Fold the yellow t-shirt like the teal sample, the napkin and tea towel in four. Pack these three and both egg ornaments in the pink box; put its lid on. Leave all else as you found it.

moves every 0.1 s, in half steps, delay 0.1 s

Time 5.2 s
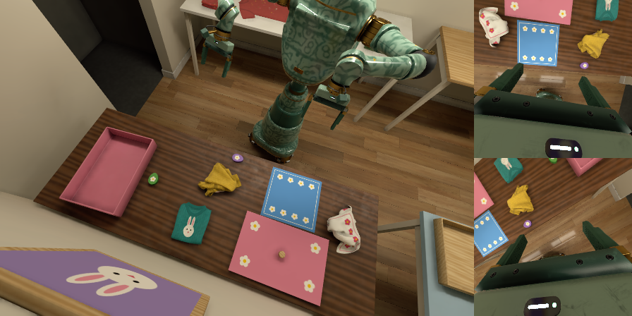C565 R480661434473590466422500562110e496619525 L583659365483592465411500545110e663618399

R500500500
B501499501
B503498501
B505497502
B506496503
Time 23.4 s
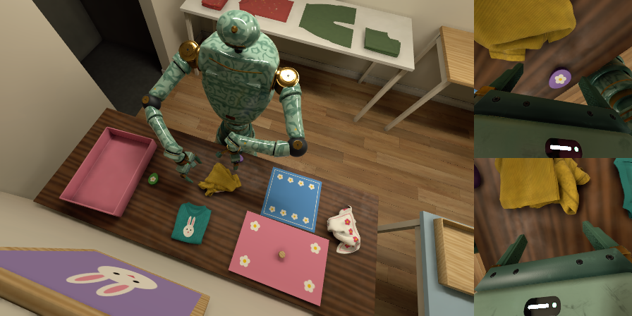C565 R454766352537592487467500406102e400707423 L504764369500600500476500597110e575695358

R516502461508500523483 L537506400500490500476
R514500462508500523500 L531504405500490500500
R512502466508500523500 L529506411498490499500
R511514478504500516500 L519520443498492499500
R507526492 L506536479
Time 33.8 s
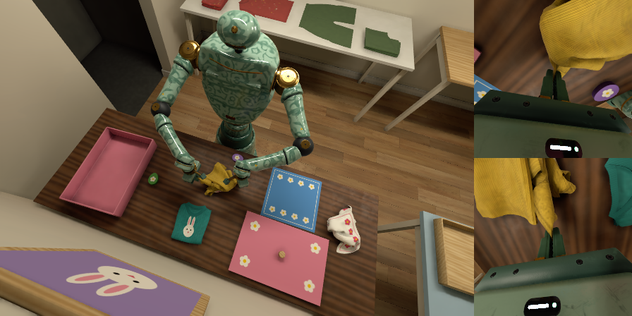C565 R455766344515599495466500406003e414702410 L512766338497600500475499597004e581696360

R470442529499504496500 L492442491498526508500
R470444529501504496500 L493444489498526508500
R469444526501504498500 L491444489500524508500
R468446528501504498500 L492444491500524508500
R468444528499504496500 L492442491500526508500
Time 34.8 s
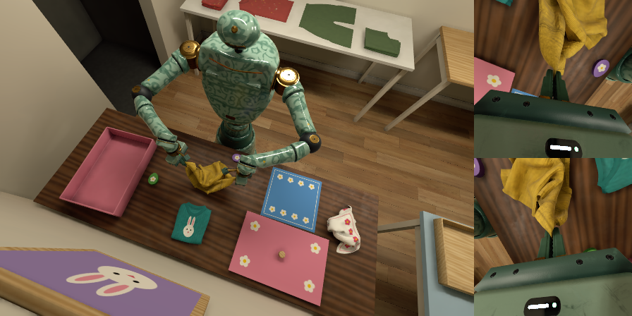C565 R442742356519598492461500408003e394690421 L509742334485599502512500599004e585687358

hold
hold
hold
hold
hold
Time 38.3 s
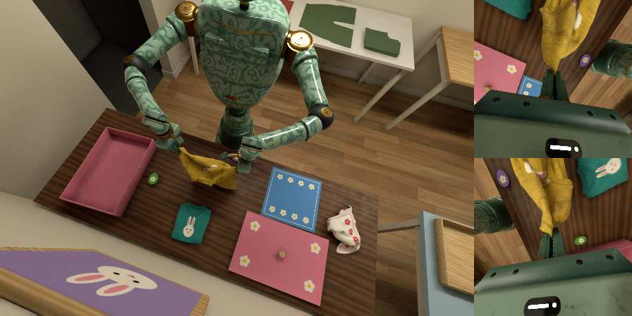C565 R442705356519598493461501408003e400653425 L509705334485599502512500599004e583650364

R488452513495498490500 L505450506502510513500
R484440518495498488500 L506438506504512516500
R484440518495496488500 L506440506504512516500
R485440516496496486500 L507440504504512516500
R485442514496496486500 L507442504504512516500
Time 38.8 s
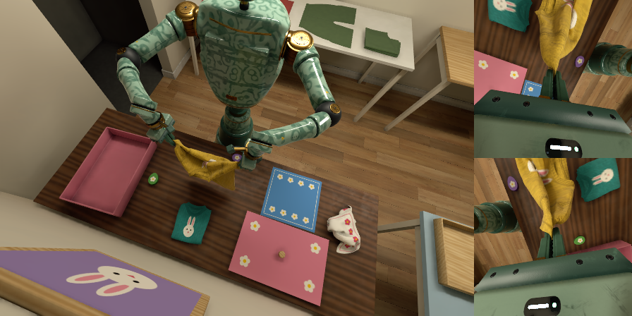C565 R439692359527596489463500407003e394649430 L510692335474596506521500598004e588647365

R485442516495496488500 L506440506505512516500
R485442516495496488500 L506440506505512516500
R486442517496496486500 L507440504504512516500
R487446515495496488500 L505444504504510516500
R491466510498498493500 L503466503503506509500
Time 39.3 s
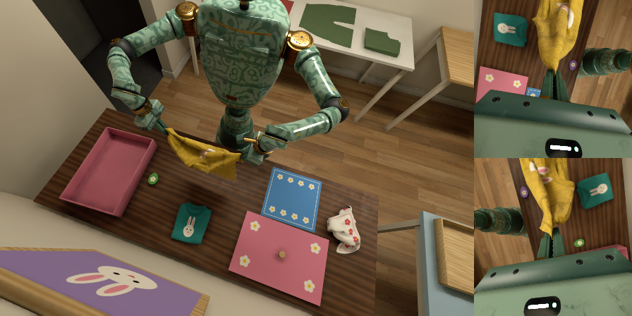C565 R435677363539591486466500406003e389644436 L512677336461591513531500595004e593643366

R496486505 L501486502
hold
hold
hold
hold
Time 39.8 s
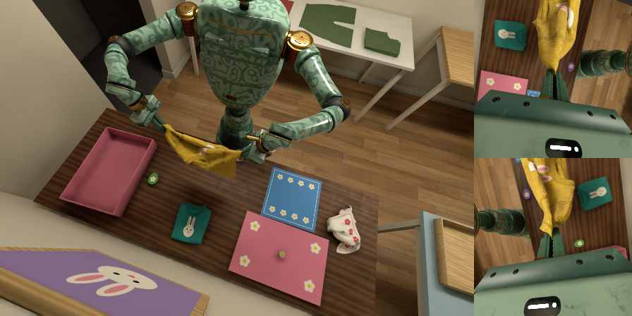C565 R434674364541590486467500406003e387643438 L512674336459590515533500594004e594642367

hold
hold
hold
hold
hold
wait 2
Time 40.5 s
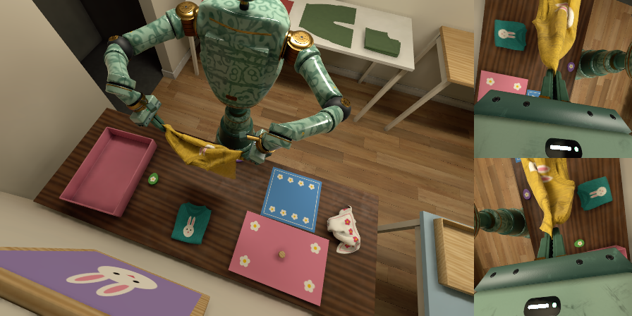C565 R434674364541590486467500406003e387643438 L512674336459590515533500594004e594642367

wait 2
R488500505
R474500509
R469498512
R469498513
R469500512
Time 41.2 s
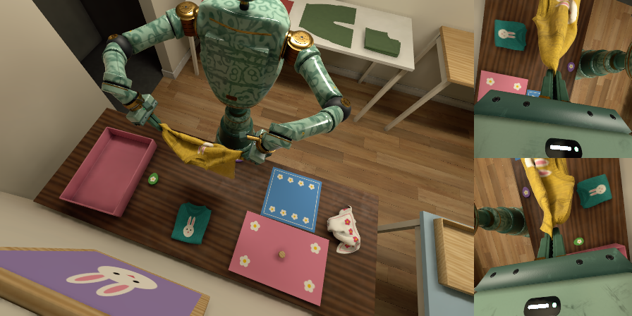C565 R430674365541590486467500406003e386643440 L512674336459590515533500594004e594642367

R471500512
R469498512
R472498510
R483498507
hold
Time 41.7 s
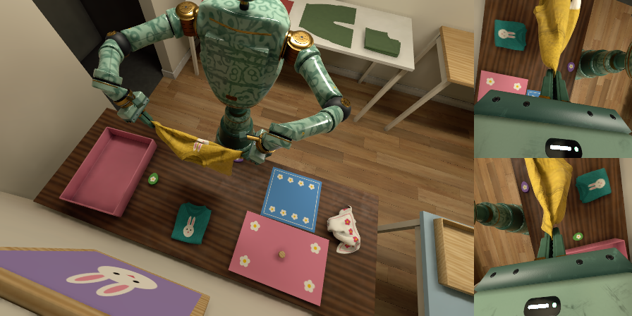C565 R422674368541590486467500406003e383643444 L512674336459590515533500594004e594642367

hold
hold
hold
hold
L501498502
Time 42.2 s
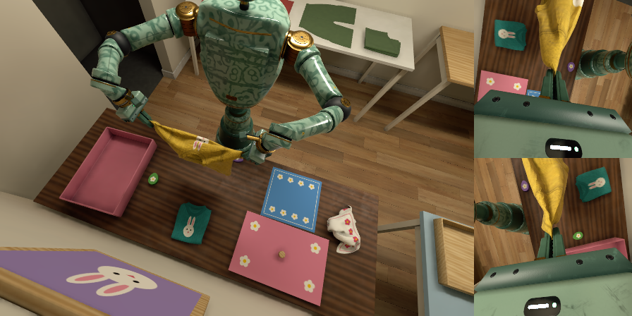C565 R421674368541590486467500406003e383643445 L512674336459590515533500594004e594642367

hold
hold
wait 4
R493498504
R485498508
R481498509
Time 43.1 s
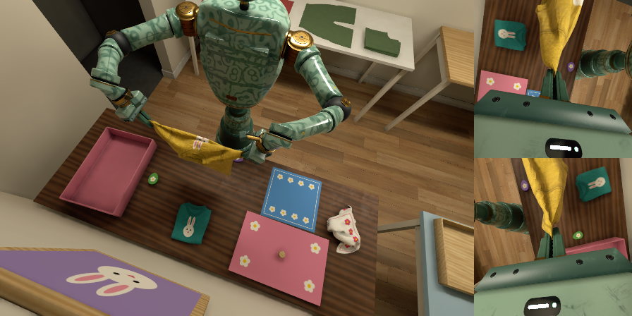C565 R420674369541590486467500406003e383643445 L513674336459590515533500594004e594642367

R481500509
R481500507
R483500507
R490498505
hold
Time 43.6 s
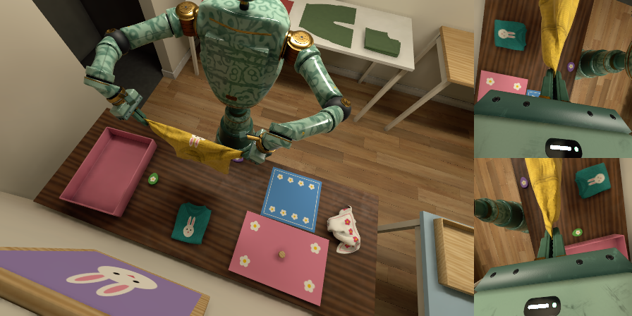C565 R415674371541590486467500406003e382643448 L513674336459590515533500594004e594642367

hold
hold
hold
hold
hold
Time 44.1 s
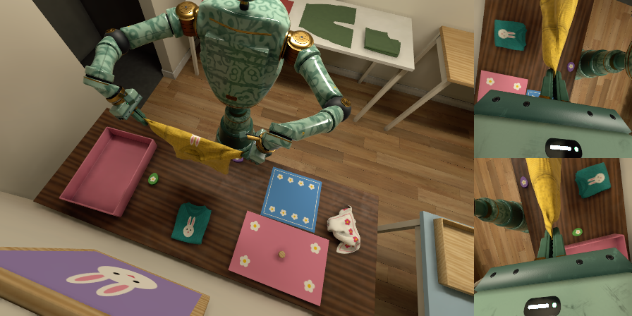C565 R415674371541590486467500406003e382642448 L513674336459590515533500594004e594642367

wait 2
B500498500
B502489500
B506475501
B510461502
B512453502
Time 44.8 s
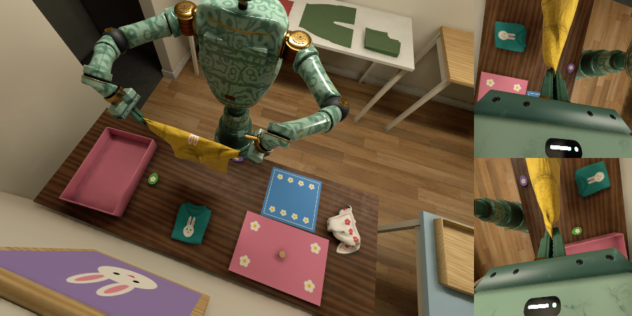C565 R412673371540590486467500406003e377642448 L509674337458590514533500595004e590642367

B512450502
B510454502
B508463502
B505478501
L508500500499500502500
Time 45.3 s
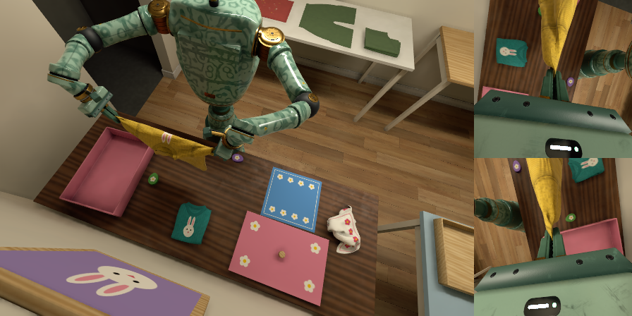C565 R386674373541590486468500405003e353642450 L484674340459590514532500595004e566642371

hold
hold
hold
hold
hold
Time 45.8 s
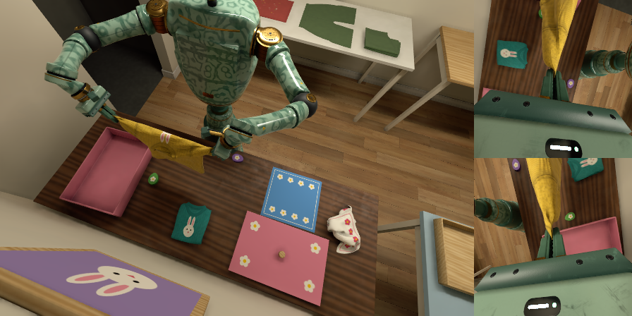C565 R385674373541590486468500405003e351642450 L483674340458590514532500595004e564642371

hold
hold
hold
hold
hold
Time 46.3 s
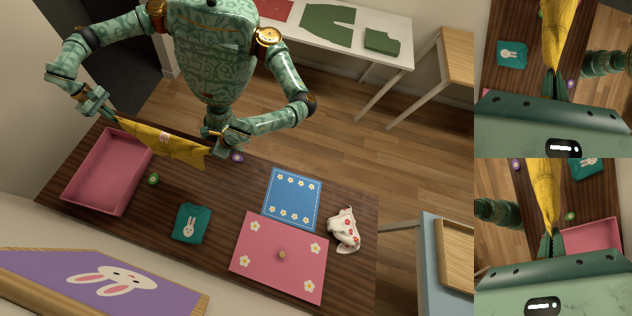C565 R385674373541590486468500405003e351642450 L483674340459590514532500595004e564642371

hold
hold
R496512472494500505500 L497512470492500500500
R493526441487502509500 L492526439484500499500
R493534429484502512500 L489534426481500500500
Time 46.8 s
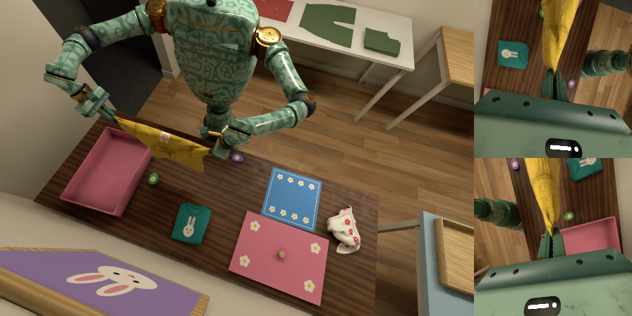C565 R384675371540590485468498405003e351643449 L482675338459590512532502595004e563642371

R492534431484502512500 L489534428479500500500
R492532439483502514500 L491532434477500501500
R490532445483502514500 L490532443477498501500
R491532449482502511500 L491530447479498500500
R489532455482502511500 L492532451479500500500
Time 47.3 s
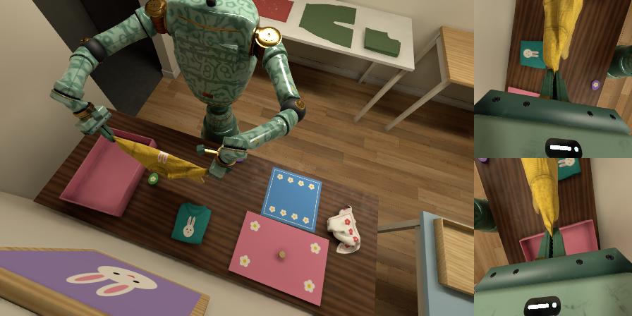C565 R382683355531591473468484407003e357648440 L479683321459591498532517593004e555648369

R487532460486502510500 L490534457481500500500
R487532467489502509500 L490534464485498500500
R488532469489502507500 L491532468487498500500
R489534474491502508500 L492532472490498499500
R491534476494502506500 L493534475490498499500
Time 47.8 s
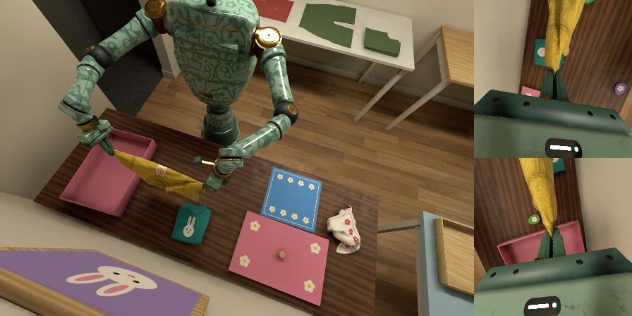C565 R379693343522589461468469410003e361654436 L476693309459590483531531590004e550653369

R492534479494502506500 L494534477490498499500
R495534484492500506500 L495534482490498499500
R495532488492500506500 L496530486492500500500
R496518493 L500520494494500500500
R499506498
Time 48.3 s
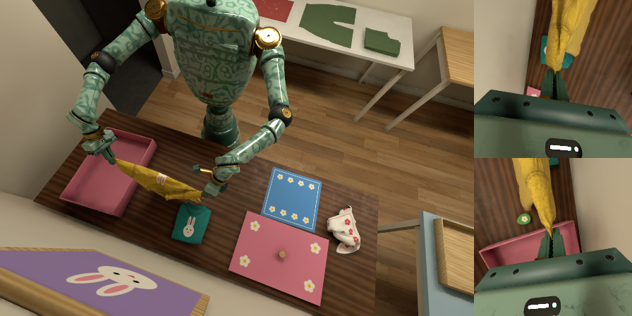C565 R376702338517588456470462413003e364658435 L475702303460588476531538587004e546657369

hold
hold
hold
hold
hold
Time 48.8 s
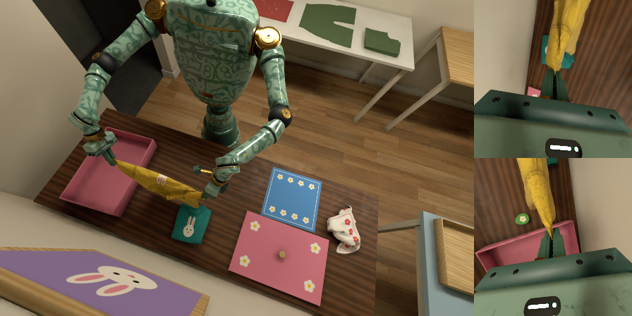C565 R376703337516588455470461413003e365659434 L475703303460588474531539587004e547658369

hold
hold
hold
hold
hold
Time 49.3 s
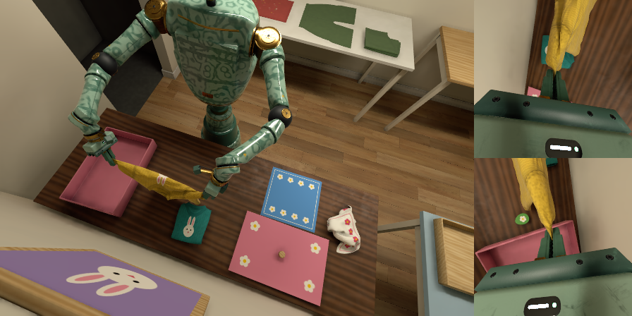C565 R376703337516588455470461413003e365659434 L475703303460588474531539587004e547658369

hold
hold
hold
hold
hold
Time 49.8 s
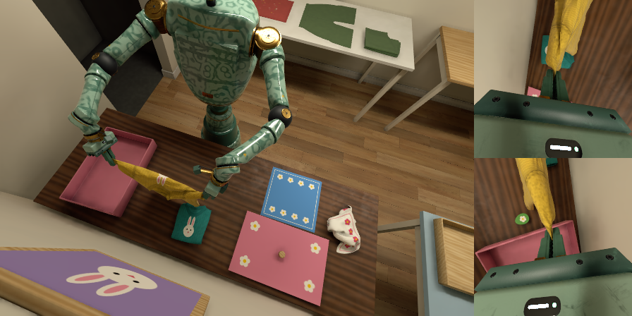C565 R376703337516588455470461413003e365659434 L475703303460588474531539587004e547658369

hold
hold
hold
hold
hold
hold
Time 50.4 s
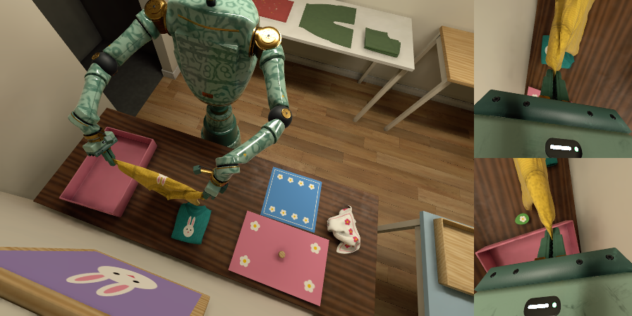C565 R376703337516588455470461413003e365659434 L475703303460588475531539587004e547658369

hold
hold
hold
R505508516 L504510516
R510520530498500501500 L507520531
R511526539 L511526539498500501500
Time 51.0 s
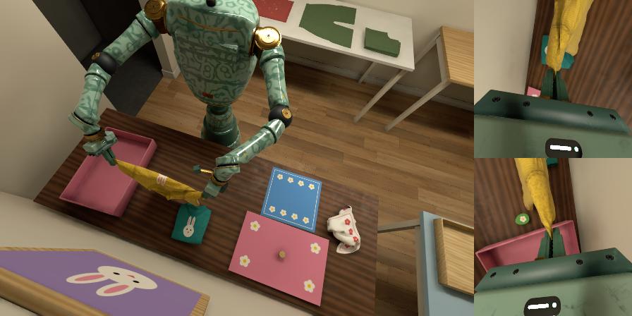C565 R377704338516588455470461413003e364659435 L475704304460588474531539587004e548658370

R509526538498500501500 L511526539
R509528538 L511528539498500499500
R511528539499500502500 L512528537
R512528537 L512530537
R513530540 L511530541501500498500
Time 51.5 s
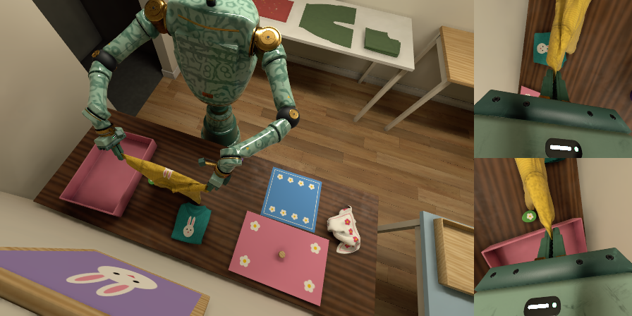C565 R379710347515587453470459414003e359664445 L477710313460587473530541586004e557663373

R512532541502502501500 L512530541
R512532541501502502500 L512532541499500498500
R512534541 L512534541
R512534541 L512534541
R514534542 L514536542500498500500
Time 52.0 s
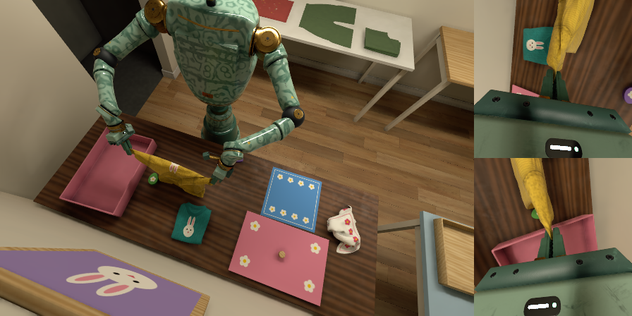C565 R383720359513588454470459414003e356668454 L481720324461588472531541586004e564667378

R514536544502500501500 L514536544e523508515
R514538544501500502500 L516536545501500498500
R514538544 L514536544501500498500
R514536544 L514538544
R512536543 L512538543499500498500
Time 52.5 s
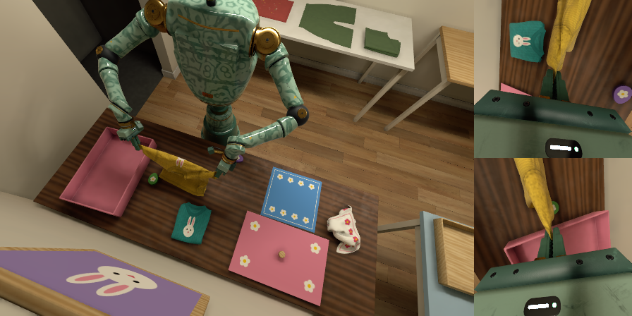C565 R387730370512588454470459414003e354671462 L485730335462588472530541586004e570670382

R514538544 L514538544
R514538544501502502500 L514536542
R512538543 L514538542
R512538541 L512538541
R512540541 L512540541499498498500
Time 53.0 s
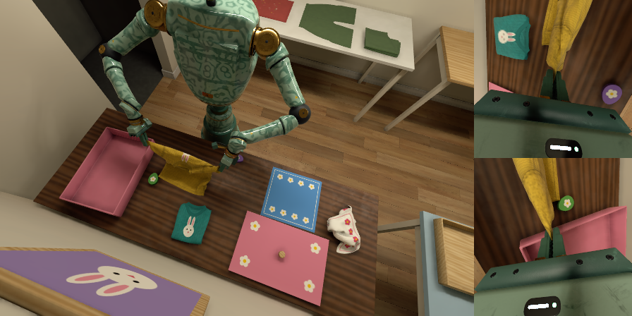C565 R390740381510588455470459414003e354674470 L488740347463588471531541586004e574674387

R513540540 L512540541
R513538540499500502500 L513538540
R514538538 L514538538
R512538537501500502500 L512538537
R512540537 L512540537499500498500
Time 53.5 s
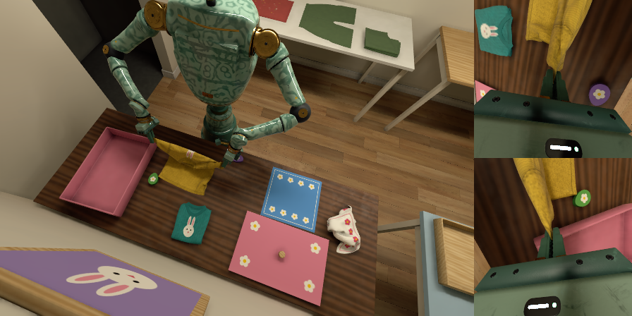C565 R393750391510588454470459414003e355677476 L491750356465589470530541586004e577679393

R512540535 L512540535
R513538533e507512512 L513538533
R512536531499502502500e507510512 L511536533
R510534530 L510534530501498498500
R510532530 L510532528
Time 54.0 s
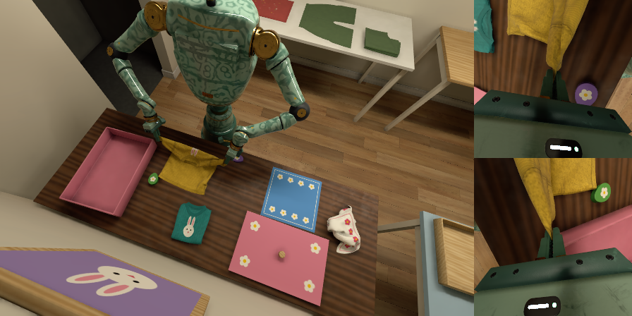C565 R396761400508589455470459414003e357681480 L495761366465589470530541586004e578684398

R508530528501500502500 L509530526
R508528523 L508528523498500499500
R508526521 L508526523
R508524521 L508524523
R506524521 L508522521501498498500
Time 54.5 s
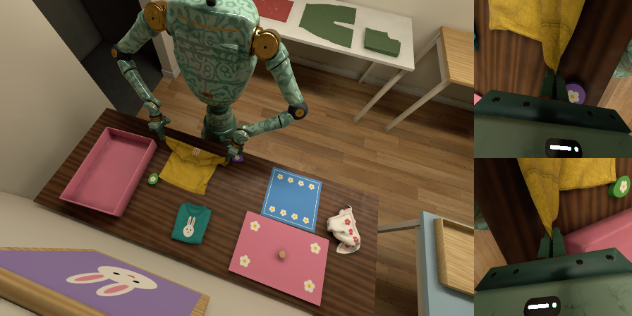C565 R399770407507589455470459414003e360684484 L497770373467589469530541586004e578688403

R505520518499502502500 L507520517
R505518516501502502500 L506518514499500498500
R505510510 L503512509
R503504505
hold
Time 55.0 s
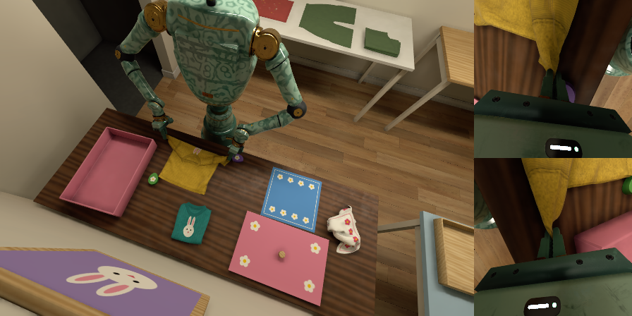C565 R400775412506590456470459414003e362687486 L499775377468590469530541586004e578690406

hold
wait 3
R499500498
hold
hold
hold
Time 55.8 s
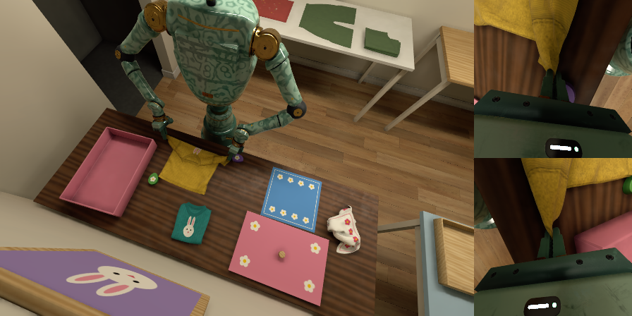C565 R400775411506590456470459414003e362687486 L498775377468590469530541586004e578690406

R499500498500500500511 L496502493500500500511
R497502495500500500526 L494502486500500500525
L494502486
R501498498502502501511 L499496491502496499511
R503478503508510500500 L502478499506490494500
R505458506515516500510 L508460502511484491511
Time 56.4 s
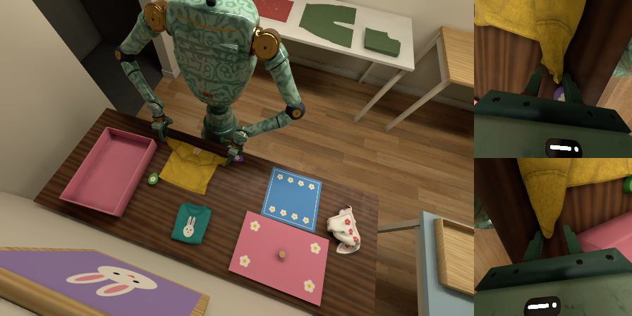C565 R400775411505590456469460414040e362687485 L497775375469590469530540587040e577690405

R506446508516520501500 L510446503514482490500
R510440507516522501506 L507440504514480490506
R511444505513524498500 L505444506511474493500
R511452505510528495506 L502452507509470497506
R511458504506532494500 L500456506508468500500
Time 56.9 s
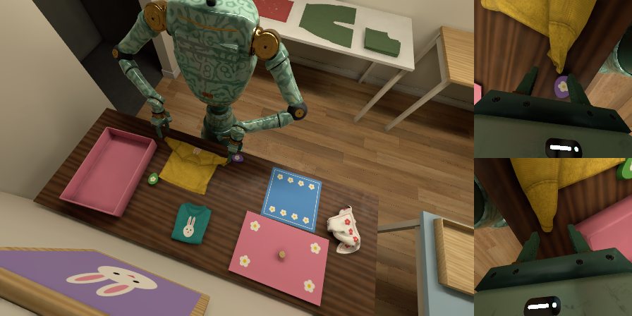C565 R402762412499595468453472416056e360685483 L499762376481595475516528595057e578687402

R514458502506534495506 L498458508508468500505
R514458502506532495500 L498458508508468500500
R514458502506532494506 L495458509508468500506
R514460502506532494500 L493460510508468500500e488498486
R515462500508532494506 L490462512508468500506
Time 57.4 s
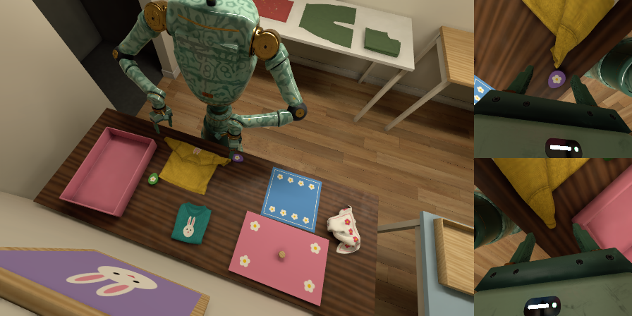C565 R405750413496597475429479433074e361686482 L499750378488597477487521597074e577687401

R516462501507532496500 L490462512508470500500
R518464501506532495506 L488464513510470501506
R518464501506532494500 L488466513510468501500
R518466501506532494506 L485466514508468500506
R519468500506532494500 L483468516509468499500
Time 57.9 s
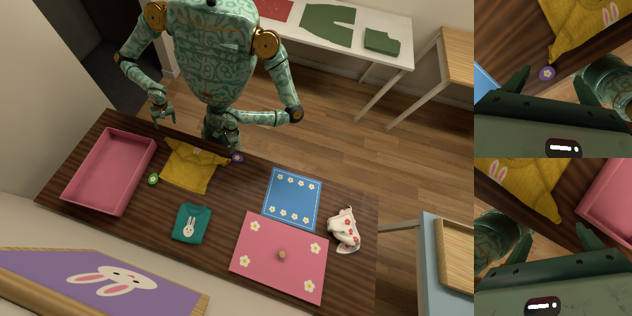C565 R410740414494598482411487456086e363688476 L496740381493598483459513590086e572687397

R521470500506532494506 L480470517509468499506
R521472500507532496500 L480472517508468500500
R523474499508532494506 L478472518508468500506
R521476498506532494500 L477476520508468500500
R521478498506532494506 L475478522508468500506
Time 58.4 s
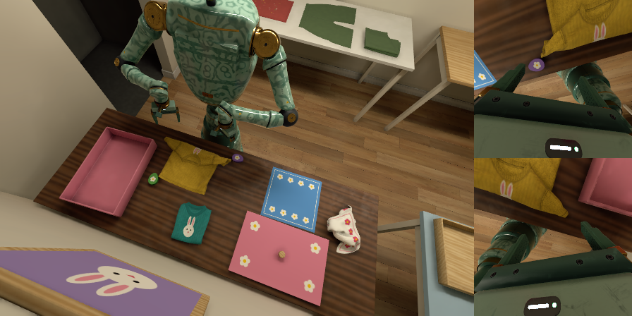C565 R415732413496599490402494483104e365688468 L491732385497599489434506575104e564687392

R523480499506532494500 L475480522510468501500
R524482497506530495500 L475482520508470500500
R515490498503518497500 L483490514504480499500
R506496500
L499498502502500501500
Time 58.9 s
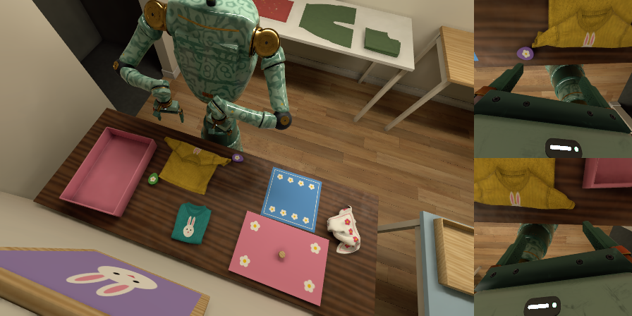C565 R421728413498600495400498508110e366687460 L485728390499600495417502556110e557686387

R501498502500500500500
hold
R500500500
hold
R500508500e487490488 L499508502e500494487
